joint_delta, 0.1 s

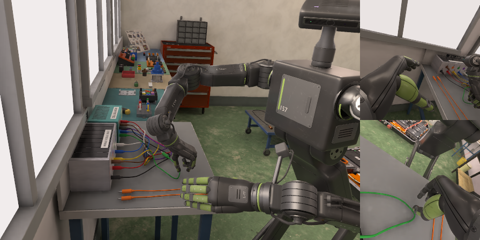R joints 86 27 -110 75 -57 91 61, 420 -166 36, -3 -11 -99, -96 28 0, 9, tips 15 29 124, 15 64 125, 7 43 73, -10 41 63, -22 40 56. L joints 32 50 -27 99 102 -42 14, 526 162 191, -2 -85 -53, -96 17 -23, 96, tips 15 12 123, 21 -106 124, 4 -106 125, -13 -107 122, -28 -104 102. Torso joints 456. Base. Camera 872 685 602, -42 -83 -36, -90 42 6

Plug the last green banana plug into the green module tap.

R523493474503466555466501t500500500i500500500m499500501r500500502l501500502 B500500500
